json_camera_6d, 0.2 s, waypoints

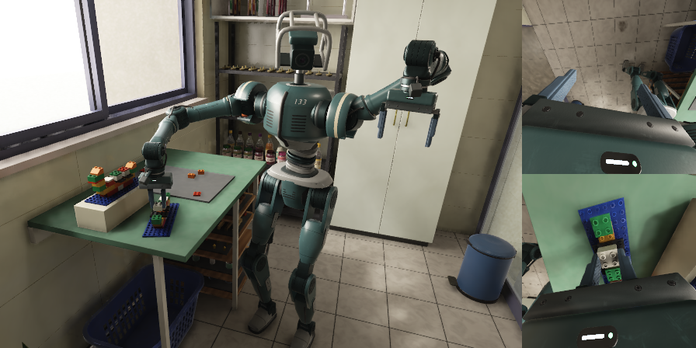R -382 113 1256, -3 93 38, -100 0 -9, 30. L 376 -96 892, -4 93 37, -83 -24 51, 110. Base. Camera 679, 4 -93 -37
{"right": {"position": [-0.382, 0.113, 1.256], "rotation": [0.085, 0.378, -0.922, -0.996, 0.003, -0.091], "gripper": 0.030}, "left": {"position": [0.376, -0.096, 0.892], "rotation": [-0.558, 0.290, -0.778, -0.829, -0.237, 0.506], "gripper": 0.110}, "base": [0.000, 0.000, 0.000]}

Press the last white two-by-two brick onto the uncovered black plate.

{"right": {"position": [-0.381, 0.121, 1.261], "rotation": [0.085, 0.379, -0.922, -0.996, 0.003, -0.091], "gripper": 0.020}, "left": {"position": [0.376, -0.096, 0.892], "rotation": [-0.558, 0.290, -0.778, -0.829, -0.237, 0.506], "gripper": 0.110}, "base": [0.000, 0.000, 0.000]}
